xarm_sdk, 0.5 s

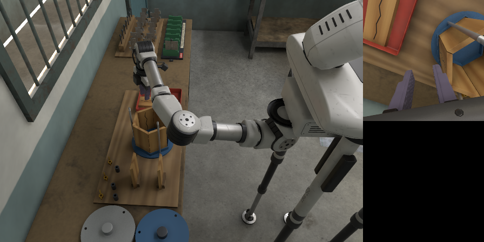R 750 -256 1023, 8 -1 -100, -56 82 -5, 30. Camera 585 653 1829, 0 -68 -73, -100 -2 1
arm.set_servo_cartesian([750.2, -255.9, 1022.9, -177.1, 3.7, -145.4])
arm.set_gripper_position(234)

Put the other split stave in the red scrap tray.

arm.set_servo_cartesian([746.2, -204.8, 1004.2, -180.1, 0.2, -151.7])
